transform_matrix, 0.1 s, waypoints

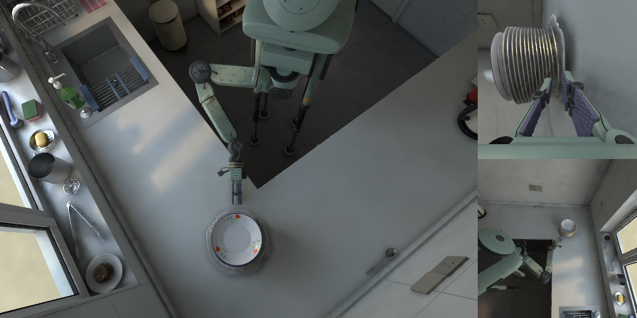R 758 -52 848, 92 29 -28, -27 -8 -96, 19. Base. Camera 940 75 2053, -30 -14 -95, -30 95 -5
matrix: 0.300 -0.267 0.916 0.758 -0.954 -0.081 0.289 -0.052 -0.003 -0.960 -0.279 0.848; gripper: 0.019
base: 0.000 0.000 0.000

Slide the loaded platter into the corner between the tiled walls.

matrix: 0.296 -0.268 0.917 0.771 -0.955 -0.082 0.285 -0.046 -0.002 -0.960 -0.281 0.843
base: 0.001 0.000 0.000
